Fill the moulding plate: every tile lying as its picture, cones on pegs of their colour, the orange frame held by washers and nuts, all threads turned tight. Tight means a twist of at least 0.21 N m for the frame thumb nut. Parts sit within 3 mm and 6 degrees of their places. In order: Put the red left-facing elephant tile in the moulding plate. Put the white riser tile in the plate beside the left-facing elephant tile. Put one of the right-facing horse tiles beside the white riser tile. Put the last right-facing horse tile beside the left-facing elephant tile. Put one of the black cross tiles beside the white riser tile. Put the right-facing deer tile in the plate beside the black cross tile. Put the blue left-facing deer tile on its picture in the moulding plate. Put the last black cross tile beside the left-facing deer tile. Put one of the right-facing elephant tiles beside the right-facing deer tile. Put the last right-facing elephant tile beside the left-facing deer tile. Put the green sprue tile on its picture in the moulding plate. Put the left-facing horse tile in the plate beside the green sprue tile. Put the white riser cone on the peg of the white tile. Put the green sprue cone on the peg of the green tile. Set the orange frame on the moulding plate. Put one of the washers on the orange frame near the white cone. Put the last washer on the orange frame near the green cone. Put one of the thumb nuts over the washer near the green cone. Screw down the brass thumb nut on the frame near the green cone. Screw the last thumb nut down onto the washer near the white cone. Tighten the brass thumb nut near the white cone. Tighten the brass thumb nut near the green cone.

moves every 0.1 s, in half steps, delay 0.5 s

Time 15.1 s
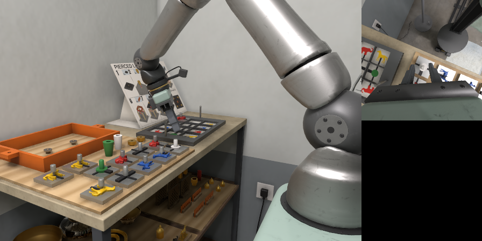C514 R498564471541591500499501400036e522460412

hold
R500506500
R500516500499502502500
R500530500
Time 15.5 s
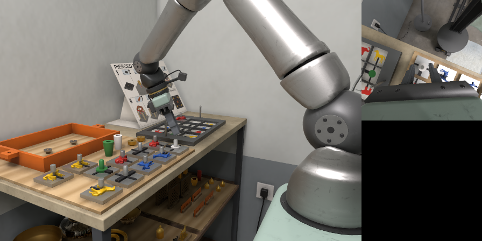C514 R498566470541591500499500400036e521461412

R500538500
R500532500
R500518500500500500464
R500508500
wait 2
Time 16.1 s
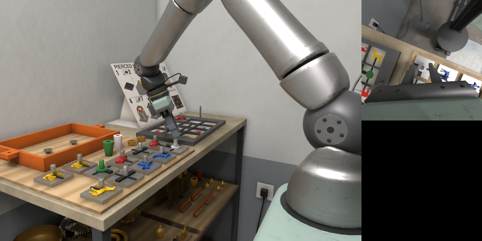C514 R498571470540592499498500400036e520463414

hold
hold
hold
hold
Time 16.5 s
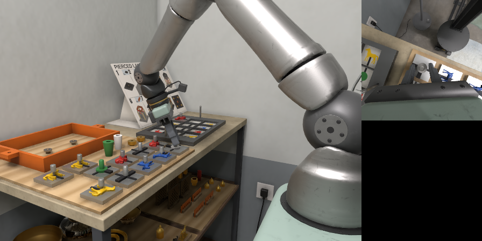C514 R498574470540592499498500400036e519464415

hold
R502490501
R502476504500498500500
R505458521500490500500
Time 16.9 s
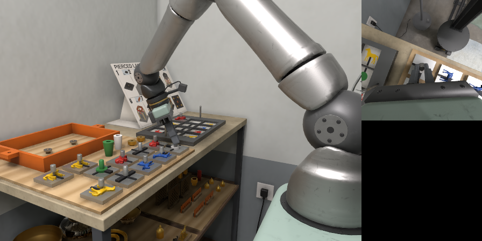C514 R498574470540592499498500400012e519464415

R509450543500480500500
R517464576500464500500
R522484604501450498500
R524498618501444498500
R524500622500442500500
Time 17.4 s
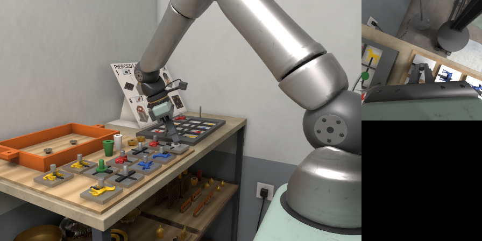C514 R498571471540592500500500400012e521462414

R525500623502442501500
R525500623502442501500
R525498623502442501500
R525500623502442501500
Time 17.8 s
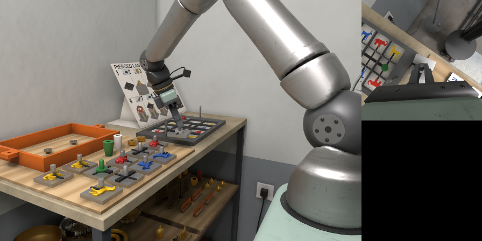C514 R502564490539591512530499405012e525464421

R524500622502442501500
R524500622502442501500
R524500622502442501500
R522500621502442501500
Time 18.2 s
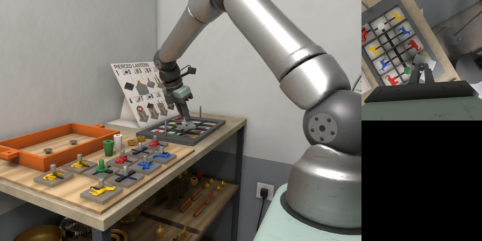C514 R508564517530591527568499427012e531471433

R520500607502448501500
R517502590502456501500
R511512557502472501500
R506526526502488501500
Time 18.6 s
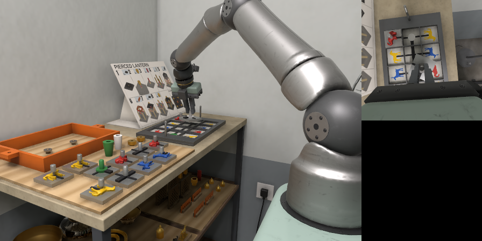C514 R513564544515592537593499463012e542483447

R501522508
R499518502500498500500
R498512499
hold
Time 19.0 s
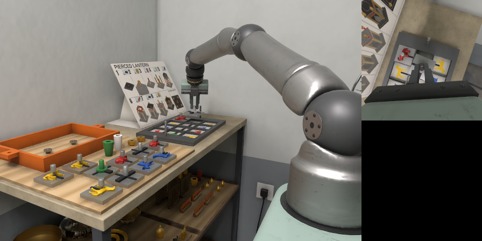C514 R518565566501592540600500499012e548504458

hold
hold
hold
R500504500500502500500
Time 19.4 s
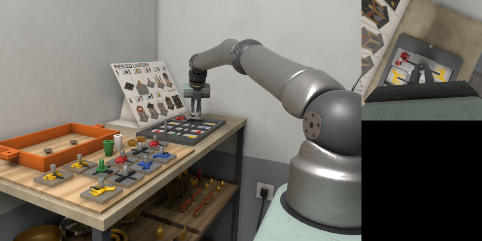C514 R518570568499591541600500502012e548507459

R500508500
R500518500
R500524500
R500520500
R500510500
R500504500
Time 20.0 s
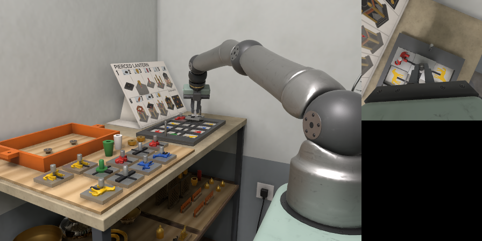C514 R518571568499591540600500502012e548507459

hold
hold
R500502500500500500518
hold
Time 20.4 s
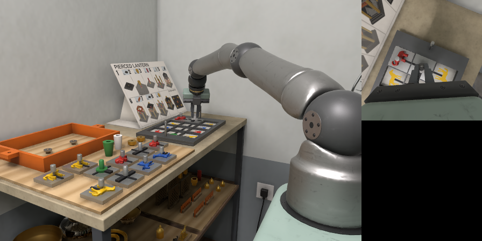C514 R518575568500591541600500502012e548509460

R500502500
hold
R500494500500500500506
R500484500
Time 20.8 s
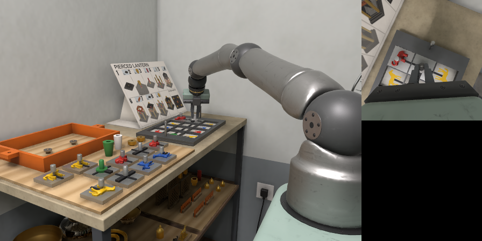C514 R518575568500591540600500502029e548509460

R495464494
R488440482497500500500
R476436458494498501500
R457452430493496500500
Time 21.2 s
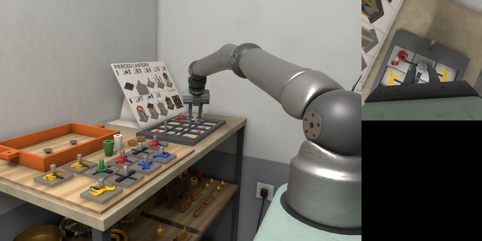C514 R518575568500591540600500502036e548509460

R441472407488496499500
R435488398487496498500
R435498395486496500500
R433500394487496501500
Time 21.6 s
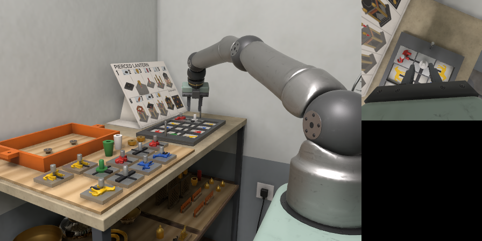C514 R515564563499592539600500502036e548499457

R432500395487494501500
R432500395487494498500
R435502395487496498500
R435502395486496500500
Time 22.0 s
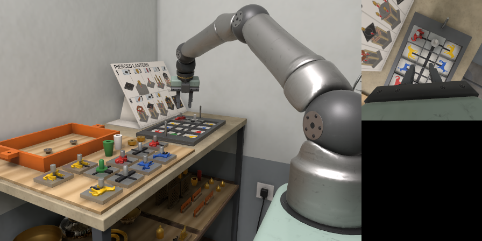C514 R501560541499595531600500505036e545482447

R436500396486494500500
R434500397487494498500
R432500395487496498500
R434500397487496498500
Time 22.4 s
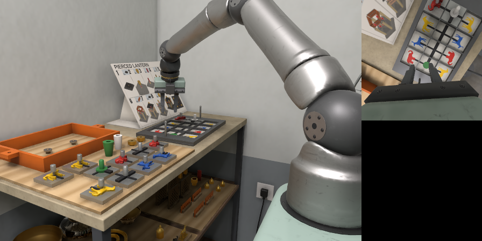C514 R486561518498598522600500509036e540472438

R435500395487494498500
R435500395487494498500
R434498397487496498500
R435500395487496498500
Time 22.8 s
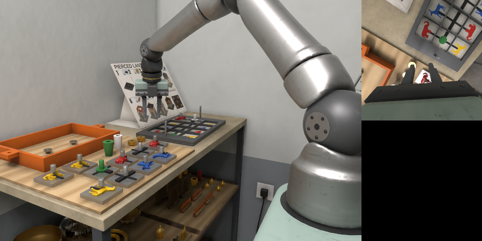C514 R472561494498599512599500513036e535467431

R435500395487494498500
R434500397487494498500
R434500397487496498500
R434500397488496499500
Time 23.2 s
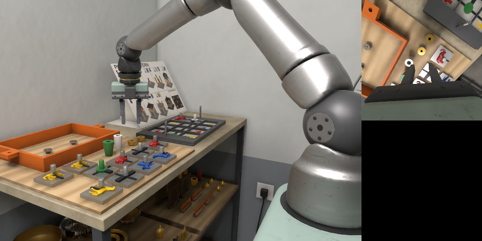C514 R457560471500600502599500517036e528466426

R436500396490494497500
R436500396488494496500
R437502402487496498500
R445500412488496499500
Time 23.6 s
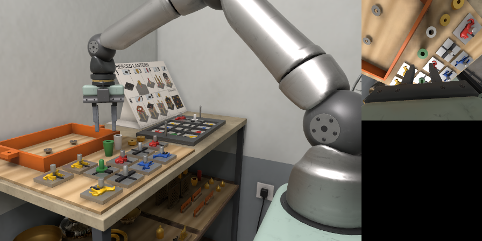C514 R442560447502600492598500521036e519468421

R462506436491498499500
R479520468
R491526489
R498522499500498500500
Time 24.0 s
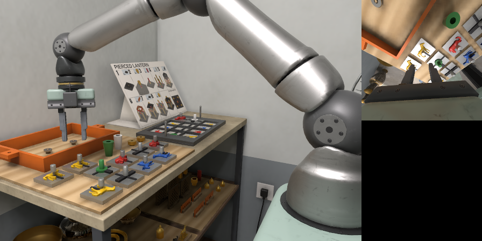C514 R428560424504599484597500524036e509473416

R500514500
R500506500
hold
hold
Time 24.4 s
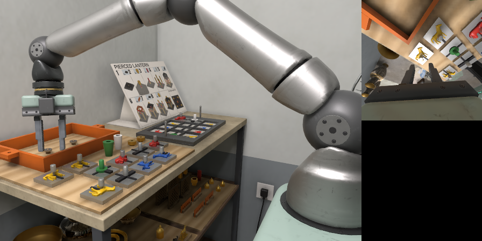C514 R422564415505598480597500525036e504477414

hold
hold
R500508500
R502518501
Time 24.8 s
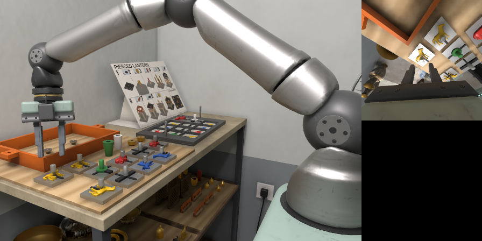C514 R422566415505598480597500526036e503478414

R502530501
R500540500
R500536500
R500522500500502500464
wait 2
R500500500
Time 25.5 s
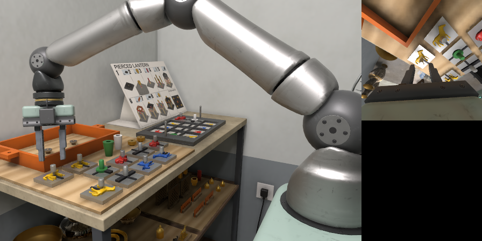C514 R423571415505598480597500526036e502480415

hold
R500492500
R500478500
R504450508500504500500
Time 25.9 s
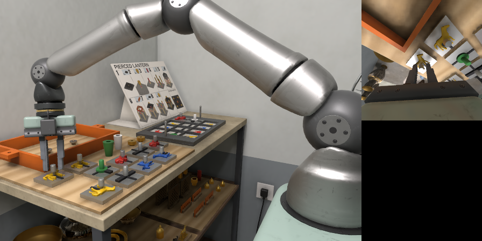C514 R423575415505598480597500525012e502481415

R513426519500510500500
R533420543500526500500
R555432568500544500500
R568458587500554500500
R572484595500558500500
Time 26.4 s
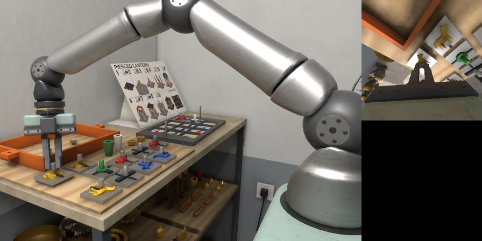C514 R423572415505598480597500525012e503479415

R572496595498558499500
R574498596498558499500
R574500596500560500500
R574500596500560500500
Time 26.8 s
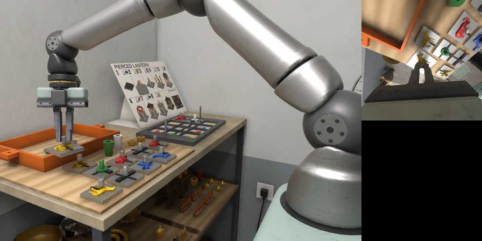C514 R432556427500598480600500500012e516467417

R574498596501560498500
R574500596501558498500
R574500596500558500500
R574500596500560500500
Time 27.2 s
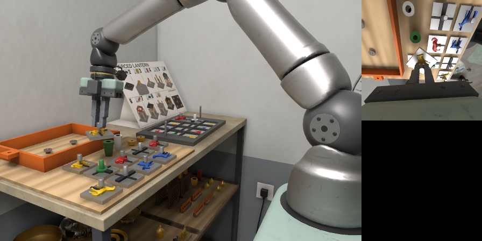C514 R448555449491598481590500456012e528462420

R574500596501560498500
R574498596500558500500
R575500598500558500500
R575500595500560500500
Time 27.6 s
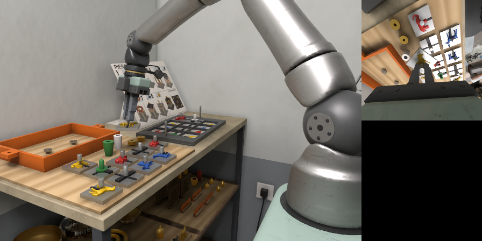C514 R465555470483598487560500420012e536460423

R574500596501560498500
R575500598501560498500
R575500598502558501500
R574498596502558501500
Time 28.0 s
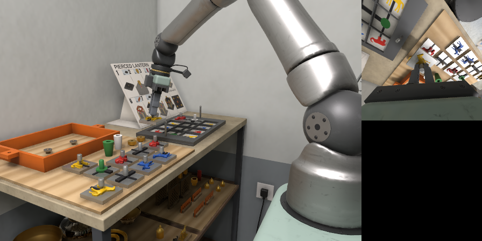C514 R481555492479598496518499402012e541461427

R574498596500560500500
R574500596500560500500
R575500595500558500500
R575500595501558498500
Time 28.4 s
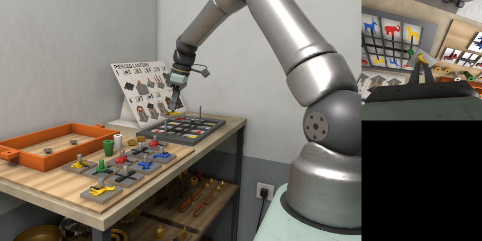C514 R498555514480598506471500404012e544466434

R572504593501558498500
R568512587502554501500
R555528568502542501500
R536544545500528500500
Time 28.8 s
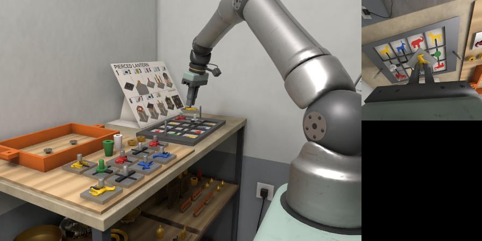C514 R515555536485598514432499427012e545477444

R515552523501514498500
R504554508
R499536502
R500522500
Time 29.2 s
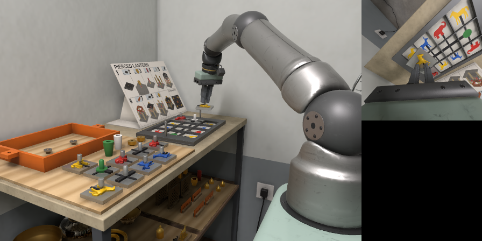C514 R531557555492598519408500462012e549497456

R500508500
hold
R500500500
hold
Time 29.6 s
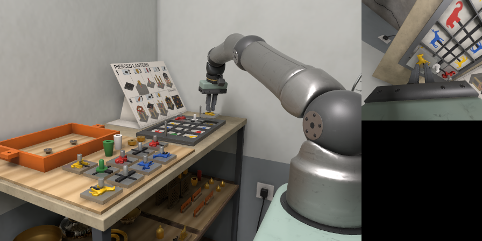C514 R534569560494598520404500471012e549505459

hold
R500502497
R500508497500502500500
R498518499
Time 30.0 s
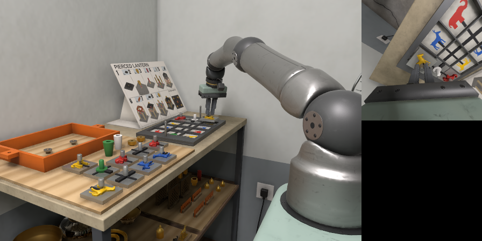C514 R534571560494598520404500470012e549505459

R500526500
R500520500
R500510500
hold
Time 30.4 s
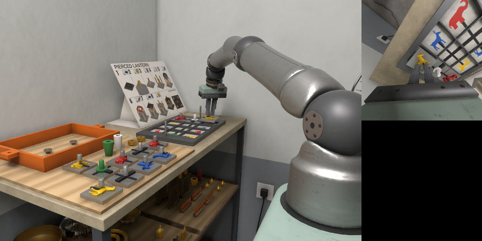C514 R534571559494598520404500471012e549504458

R500502500
hold
hold
R500502500499500502518
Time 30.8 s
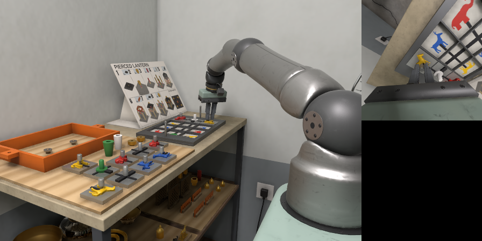C514 R534576559495598520404500471012e548506459

hold
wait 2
R500494500500500500506
R500486500
R496466495
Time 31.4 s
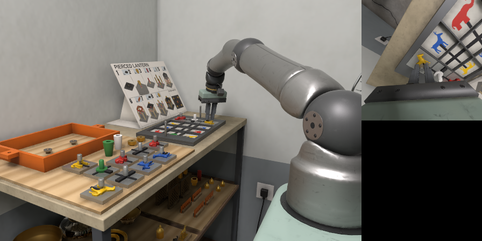C514 R534576559494598519404500471030e549506459

R489442485
R471436465503500500500
R448450439
R433470418503498500500
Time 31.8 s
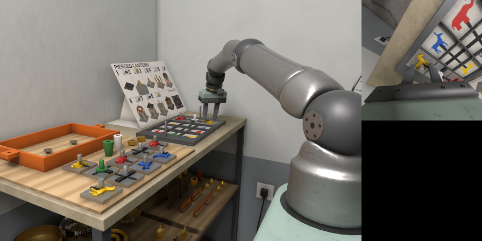C514 R534575559494598519404500471036e549505459

R429486410504498501500
R426496408503500502500
R424500407502500501500
R424502407502500501500
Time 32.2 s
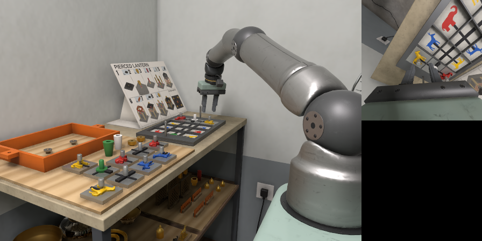C514 R529564554494598521404500471036e544489451

R424502407502500501500
R424500407503498500500
R424500407504498501500
R424500407
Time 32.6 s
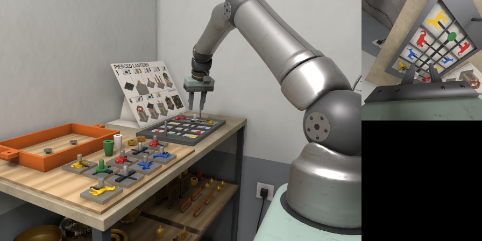C514 R513561534493597524404500470036e536471435

R424500407502500501500
R423500408502500501500
R424500407504500501500
R424500407
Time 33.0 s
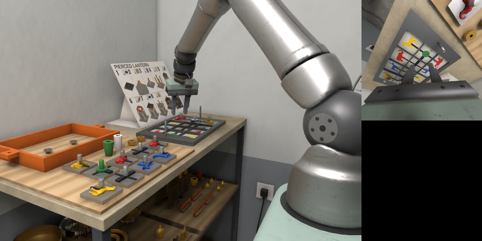C514 R495561513492596526405500470036e529462420

R424500407502498501500
R424500410503498502500
R426500408
R422500406503500500500
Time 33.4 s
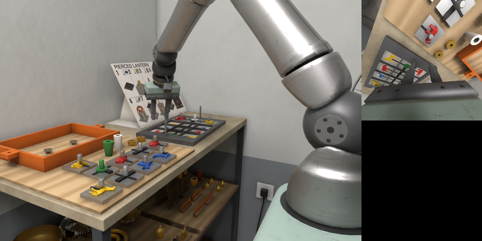C514 R478561492491595529405500470036e522457406

R423500408504500501500
R424500407503498502500
R426498408503498502500
R428500415
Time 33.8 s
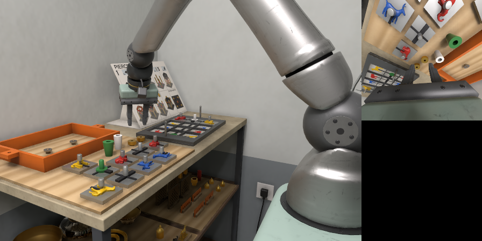C514 R462561471489594531405500469036e516455393

R437502423503500500500
R455506446
R476514471
R493520493
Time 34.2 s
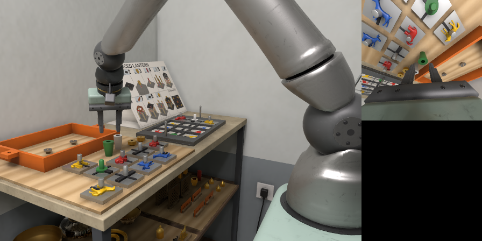C514 R445561450488593534405500468036e510457380

R498520499
R500514500
R500506500
hold
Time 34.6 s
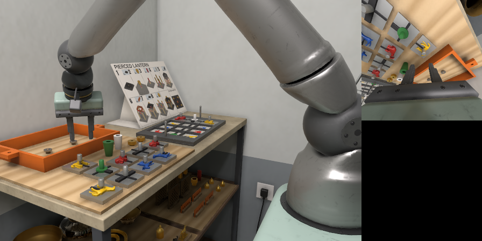C514 R432562435488593535405500468036e505461373

hold
hold
hold
R503508500502498501500
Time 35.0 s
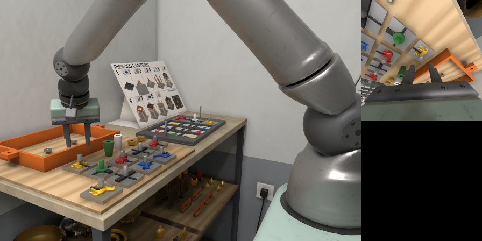C514 R432565435488593535405500468036e503462373

R503518500
R501532498
R500540500
R500534500
R500522500500500500464
R500510500
